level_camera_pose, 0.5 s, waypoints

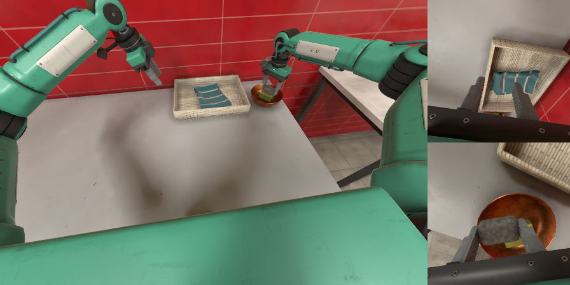R 274 442 633, 0 100 0, -66 0 75, 59. L -208 308 517, 27 94 19, -17 -15 97, 45. Base. Head -9 54. Camera 550, 0 82 58, 100 0 0
R569611408500600500434500575059 L448577379527594519483485597045 B500500500 E500500

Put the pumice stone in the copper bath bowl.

R567613416500600501424499565055
